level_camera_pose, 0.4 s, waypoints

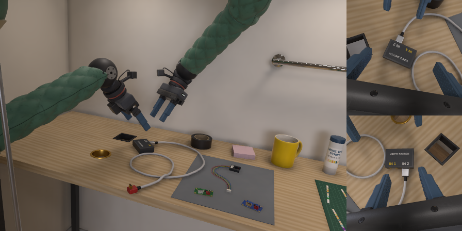R -28 307 983, -45 82 -35, -61 0 79, 50. L -97 308 908, 48 80 37, 61 0 -79, 110. Camera 1200, 3 29 96, 100 -9 0
R493577496455582465439500579050 L476577477548580537561500421110

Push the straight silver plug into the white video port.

R493576496455582465439500579050 L476576477548580536561500420110
